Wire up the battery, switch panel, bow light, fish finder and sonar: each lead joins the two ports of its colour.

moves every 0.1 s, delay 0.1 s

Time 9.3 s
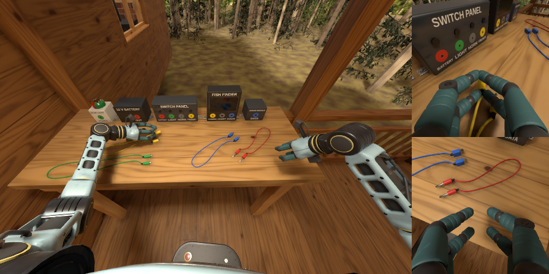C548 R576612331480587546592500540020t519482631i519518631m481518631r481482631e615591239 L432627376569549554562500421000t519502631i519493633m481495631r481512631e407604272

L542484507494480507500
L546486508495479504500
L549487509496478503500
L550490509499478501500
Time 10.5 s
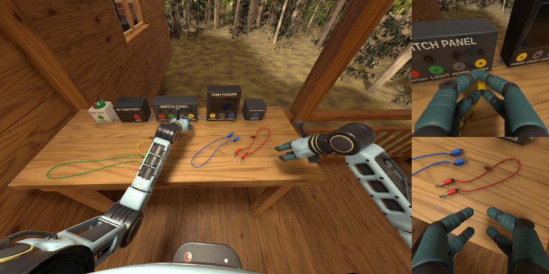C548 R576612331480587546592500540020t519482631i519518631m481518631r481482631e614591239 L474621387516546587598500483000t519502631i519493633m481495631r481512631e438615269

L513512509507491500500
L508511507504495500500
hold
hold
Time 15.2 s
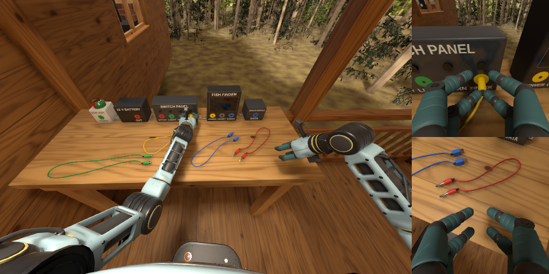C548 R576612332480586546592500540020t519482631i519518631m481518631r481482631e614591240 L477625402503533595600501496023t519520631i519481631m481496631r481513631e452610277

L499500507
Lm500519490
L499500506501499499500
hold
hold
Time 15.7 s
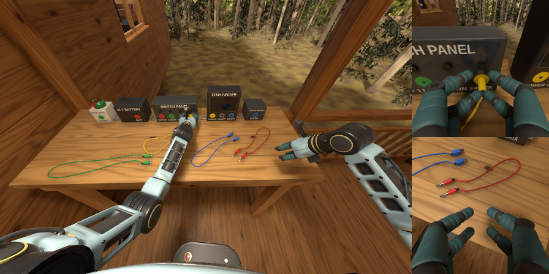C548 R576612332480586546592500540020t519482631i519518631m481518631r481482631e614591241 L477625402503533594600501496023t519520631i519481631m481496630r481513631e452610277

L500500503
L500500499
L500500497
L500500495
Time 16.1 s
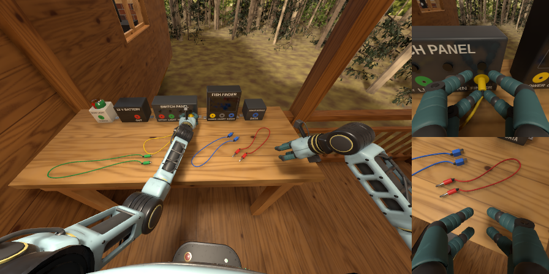C548 R576612332480586546592500540020t519482631i519518631m481518631r481482631e614591240 L477625401503533594600500497023t519520631i519481631m481495630r481513631e453610276

hold
L499499496
L499499496r500482492
Lr500483492
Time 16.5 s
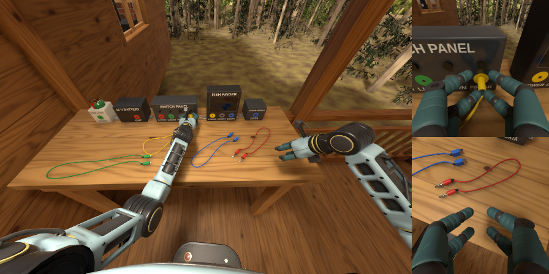C548 R576612331480587546592500540020t519482631i519518631m481518631r481482631e614591239 L477625400503532595600500497023t519520631i519481631m481495631r481513631e453611274

Lr500483493
hold
Lt500498500i500501500m500484500r500506500
Lm500482499r500507500
L499500498m500481499r500508500
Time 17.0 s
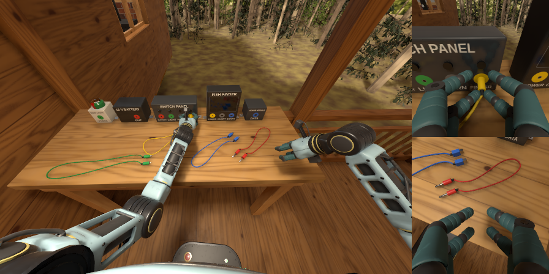C548 R576612331480587546592500540020t519482631i519518631m481518631r481482631e614590239 L477625400503532595600500497023t519520631i519481631m481493631r481513631e453611273

Li500501500m500492500r500504500
L498495498m500501500r500499500
L498488491r500498500
L494479482498502501500
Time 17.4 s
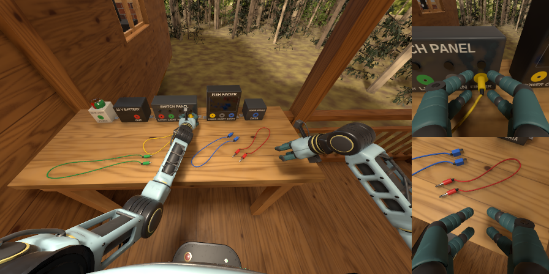C548 R576612331480587546592500540020t519482631i519518631m481518631r481482631e614591239 L477625399503532595600500497020t519518631i519482631m481479631r481519631e453611274

L491473471494504502500e477510488
L487471464490508503500
L484473459486511504500
L480475456483513505500
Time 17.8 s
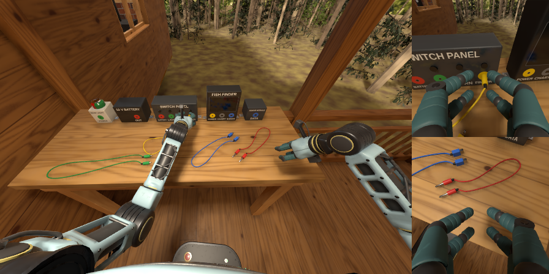C548 R576612331480586546592500540020t519482631i519518631m481518631r481482631e614591239 L474617392505537593600502494020t519518631i519482631m481481631r481518631e446614270

L475478452482513505500
L471480450482514505500
L466483448482513505500e461498495
L462485449483513505500
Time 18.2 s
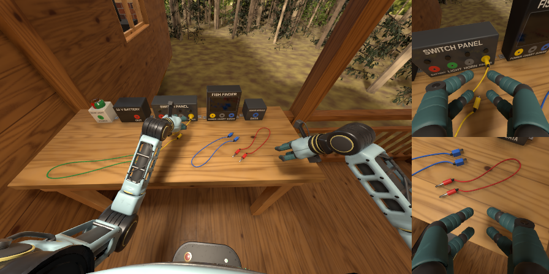C548 R576612331480586546592500540020t519482631i519518631m481518631r481482631e614591239 L465610374517557581597505477020t519518631i519482631m481481631r481518631e434616267

L459489449483513505500
L457492451482513505500
L456496453482513506500
L458500458482512506500
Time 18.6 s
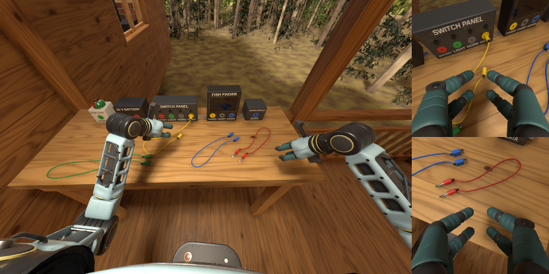C548 R576612331480587546592500540020t519482631i519518631m481518631r481482631e614591239 L454607359523570567593505463020t519518631i519482631m481481631r481518631e422614264

L463505464483512505500
L470510472485510504500e470488495
L477515479488508503500e472489492
L484514486492505502500
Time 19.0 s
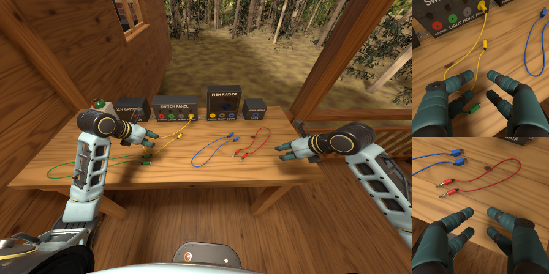C548 R576612331480586546592500540020t519482631i519518631m481518631r481482631e614591239 L440609345527584548586501449020t519518631i519482631m481481631r481518631e413612262

L491510492
L497504497498501501500
L499501499
hold
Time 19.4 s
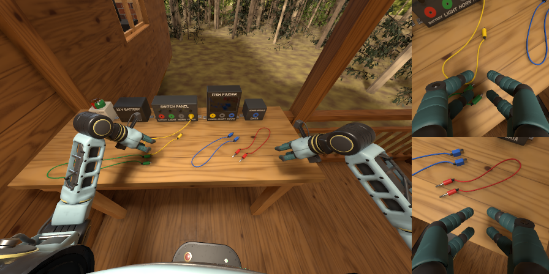C548 R576612331480587546592500540020t519482631i519518631m481518631r481482631e614591239 L438612343527586542584500446020t519518631i519482631m481481631r481518631e408610260

hold
L509500511503500498500
L519501523507499496500
L527503533512499493500
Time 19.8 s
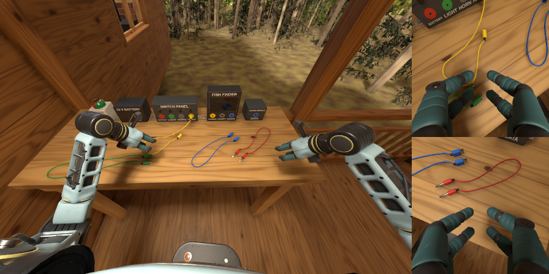C548 R576612331480587546592500540020t519482631i519518631m481518631r481482631e615591240 L439612345528586543584500446020t519518631i519482631m481481631r481518631e408610260

L530506536516499490500
L530508535519499489500
L527510532521498488500
L525513529521498488500
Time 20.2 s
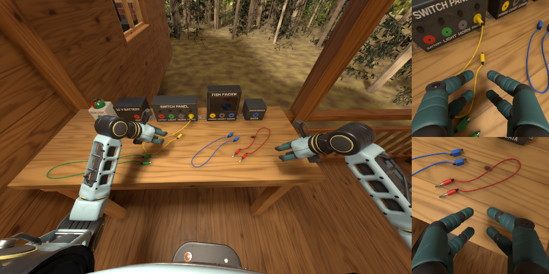C548 R576612331480587546592500540020t519482631i519518631m481518631r481482631e614591239 L449614357536574557585500447020t519518631i519482631m481481631r481518631e414613262

L522515525521498488500
L517516519520498488500
L512516514519498489500
L507517509516499491500
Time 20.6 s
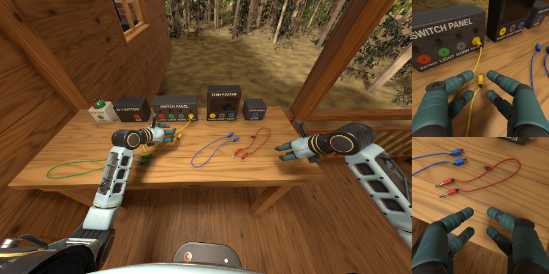C548 R576612331480587546592500540020t519482631i519518631m481518631r481482631e614591239 L456618365543556571586500449020t519518631i519482631m481481631r481518631e422617256

L504516505512499493500
L502512502508499496500
L500506500504499498500
hold
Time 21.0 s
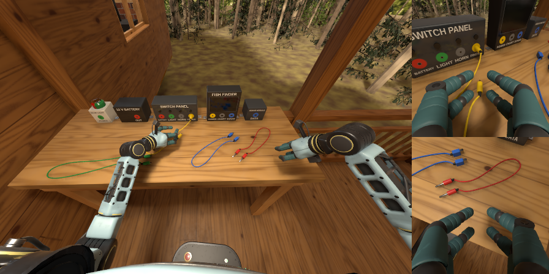C548 R576612331480587546592500540020t519482631i519518631m481518631r481482631e614591239 L458623368546540579587500450020t519518631i519482631m481481631r481518631e425619251

hold
hold
L501505503
L503511506
L505517509
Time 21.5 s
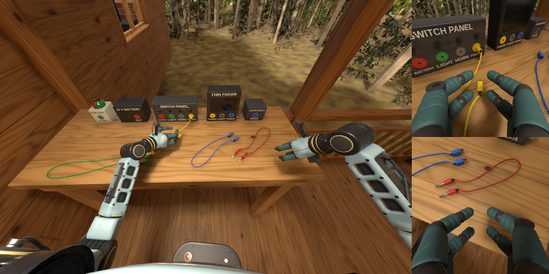C548 R576612331480587546592500540020t519482631i519518631m481518631r481482631e614591239 L458624369546539580587500450020t519518631i519482631m481481631r481518631e425619250

L506520510
L505521509
L504519507
L501515503
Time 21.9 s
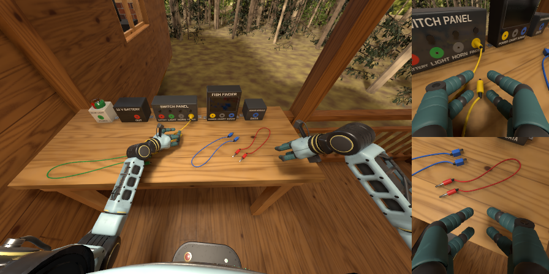C548 R576612331480587546592500540020t519482631i519518631m481518631r481482631e614591239 L460630372546539580587500450020t519518631i519482631m481481631r481518631e426619252

L500511501
hold
hold
hold
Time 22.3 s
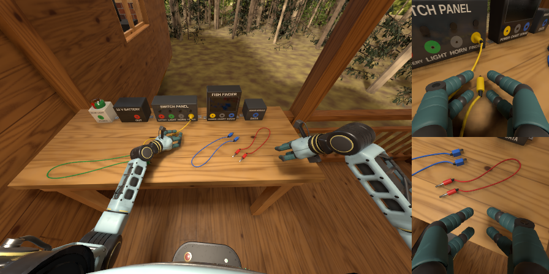C548 R576612331480586546592500540020t519482631i519518631m481518631r481482631e614591239 L461634373546539580587500450020t519518631i519482631m481481631r481518631e427619253

hold
L500503500t500495500i500505500m500504501r500495500
L500503501
Lt500495500i500505500m500504500
Lt500495500i500505500m500506500r500495500
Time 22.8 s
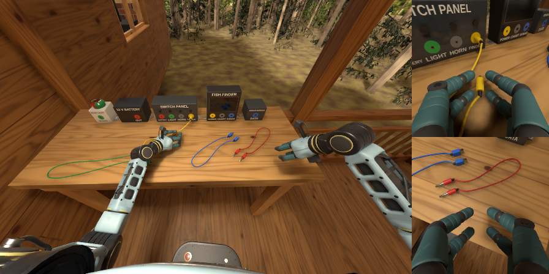C548 R576612331480586546592500540020t519482631i519518631m481518631r481482631e614591240 L461635374546539580587500450016t519515631i519484631m481482631r481517631e427619254

Lt500495500i500505500m500506500r500494500
Lt500495500i500505500m500506500
Lt500495500i500505500m500506499r500494499
Lt500496500i500505500m500507499r500493499
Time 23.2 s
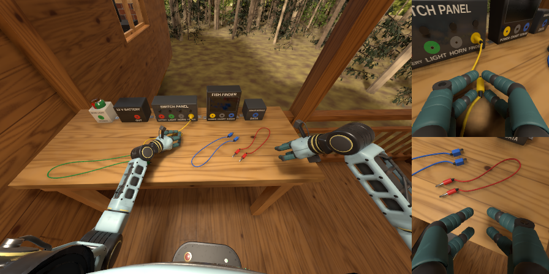C548 R576612332480586546592500540020t519482631i519518631m481518631r481482631e614591240 L461634374546539580587500450004t519509631i519490631m481487632r481514632e427619254

Lt500494500i500505500m500506500r500493499
Lt500494500i500506500m500501500r500498499
Lt500494499i500507499m500500499
Lt500494497i500508497m500507497r500491497
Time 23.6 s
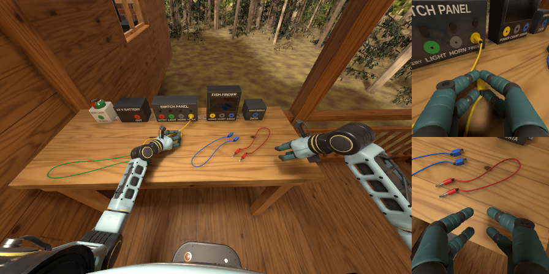C548 R576612332480586546592500540020t519482631i519518631m481518631r481482631e614591240 L461634374546539580587500450000t519505633i519492633m481492632r481513632e427619254

Lt500485492i500521488m500521490r500477490
hold
Lt500485492i500522487m500519490r500477489
L497502500i500523487m500520489r500476488
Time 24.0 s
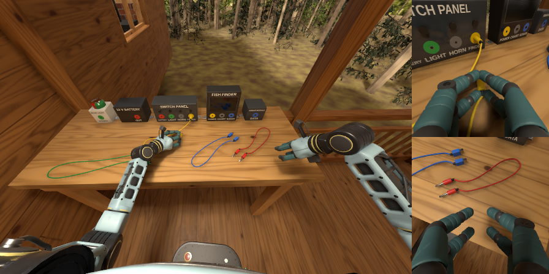C548 R576612332480586546592500540020t519482631i519518631m481518631r481482631e614591240 L461634374546539580587500450000t519504632i519493633m481494631r481513632e427619254

L495496499t500484491i500524486m500521488r500474487
L490487498499498501500t500483491i500525486m500522488r500473487
L479477495497495502500t500483490i500526484m500523487r500472486
L467469492494490503500t500482490i500527484m500524486r500472485
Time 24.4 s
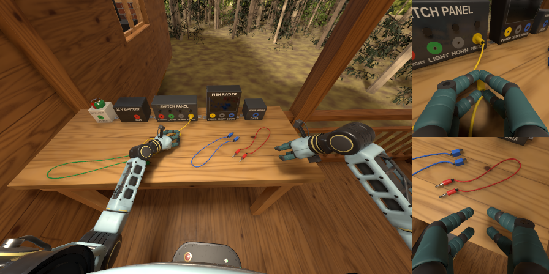C548 R576612331480587546592500540020t519482631i519518631m481518631r481482631e614591239 L459632373545540580587500451000t519503632i519493632m481494631r481512632e427619253

L455469489492486504500t500481489i500528483m500525485r500471484
L445472487491483504500t500481488i500529481m500527483r500470482
L439477486492483503500t500480488i500530480r500469482
L436480486493483502500t500479487i500531479m500528481r500468480
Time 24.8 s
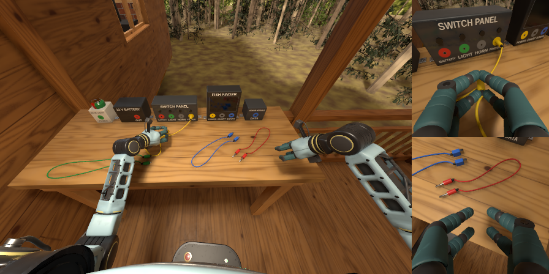C548 R576612331480586546592500540020t519482631i519518631m481518631r481482631e614591239 L444623370531549582594500465000t519503631i519493632m481495631r481512632e425619252

L435483486495484502500i500532478m500529481r500467480
L435486486497484501500t500478487i500533477m500530480r500466479
L434489486500484501500t500478486i500534476m500531479r500465478
L434491486502484500500t500477485i500535475m500532478r500464477
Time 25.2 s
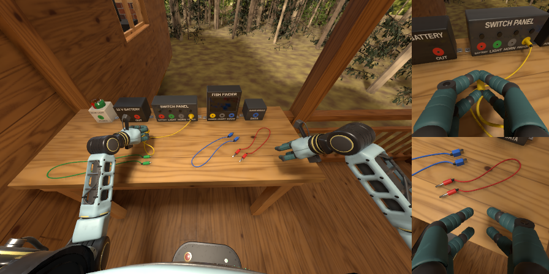C548 R576612331480587546592500540020t519482631i519518631m481518631r481482631e614591239 L422618366515554583599500483000t519503631i519493632m481495631r481512632e421618250

L433493486505484500500t500476484i500536473m500533476r500463475e491499487
L435496487507483500500i500537472m500534475r500462474e495500486
L441499490509482501500t500475483i500538471m500535474r500462473e502501487
L450503493510483501500i500538470m500535473r500461472
